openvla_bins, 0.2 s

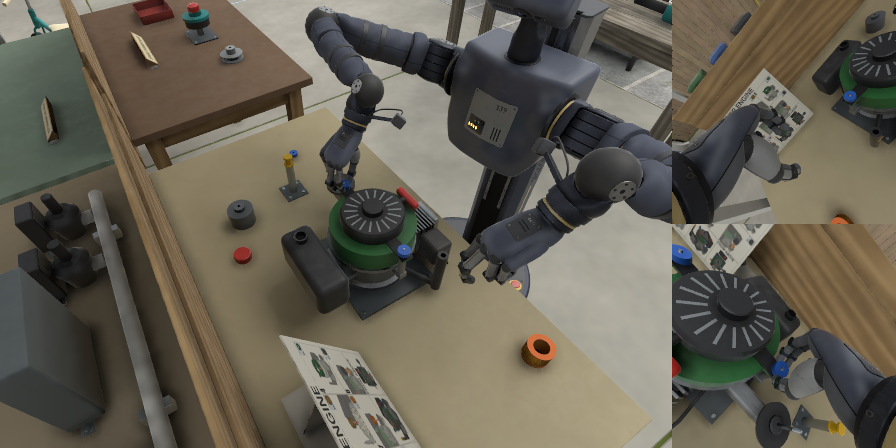R 21 -101 983, 4 64 76, -66 60 -46, 19, tips 16 30 124, 24 64 125, 6 63 125, -10 43 56, -22 42 51. L 255 74 665, 4 65 76, 97 -20 12, 58, tips 15 -10 125, 24 -83 126, 6 -83 125, -10 -40 66, -22 -39 60. Base. Camera 1639, -4 -65 -76

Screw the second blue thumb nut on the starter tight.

128 129 129 129 145 148 10 128 128 128 128 128 128 128 128 128 128 128 128 128 128 128 128 128 128 128 128 128 153 128 128 128 128 128 128 128 128 128 128 128 128 128 128 128 128 128 128
